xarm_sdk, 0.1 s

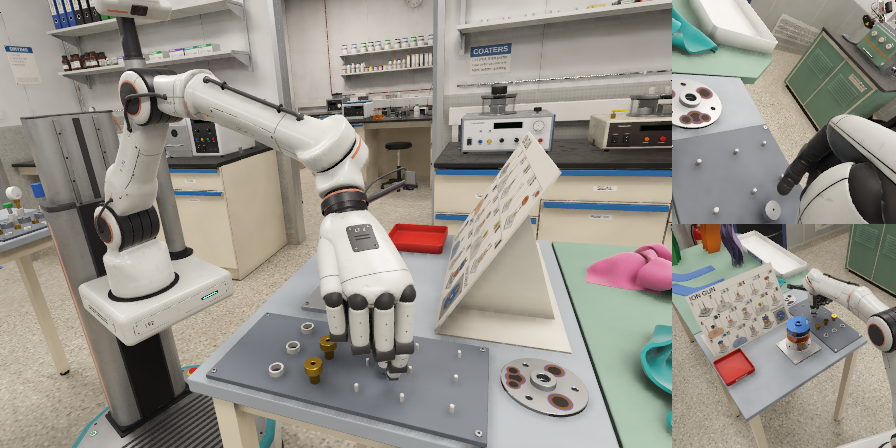R 797 28 34, 0 0 -100, 81 -58 0, 21, tips 21 37 177, 22 96 178, 9 62 106, -15 57 94, -30 55 85. Base. Camera 1050 -327 373, -64 70 -33, 75 65 -7
arm.set_servo_cartesian([796.9, 28.5, 33.5, 179.9, -0.1, 54.3])
arm.set_gripper_position(128)
arm.move_thumb(21.4, 36.9, 176.6)
arm.move_index(22.0, 95.8, 178.0)
arm.move_middle(9.0, 61.7, 105.9)
arm.move_ring(-14.5, 57.2, 93.7)
arm.move_little(-30.3, 55.5, 84.5)
base.move(0.0, 0.0, 0.0)

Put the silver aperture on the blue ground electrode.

arm.set_servo_cartesian([796.5, 28.1, 23.1, 180.3, -0.2, 54.4])
arm.set_gripper_position(129)
arm.move_thumb(21.4, 37.1, 176.7)
arm.move_index(21.7, 96.3, 178.0)
arm.move_middle(8.7, 61.6, 106.1)
arm.move_ring(-14.6, 57.2, 93.7)
arm.move_little(-29.9, 55.3, 84.9)
base.move(0.1, -0.1, 0.0)
